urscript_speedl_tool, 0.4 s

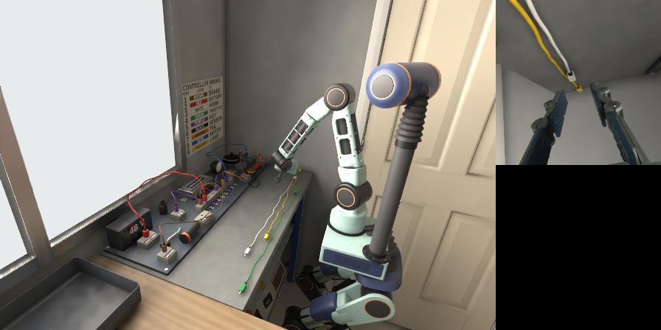R 247 617 1324, 33 57 75, -91 -1 40, 40. Base. Camera 678, 1 40 91, 100 -3 0

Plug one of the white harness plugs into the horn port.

speedl(in_tool([0.004, 0.000, 0.006, -0.01, 0.00, -0.03]), a=5)
rq_move(181)
set_base([0.000, 0.000, 0.000])
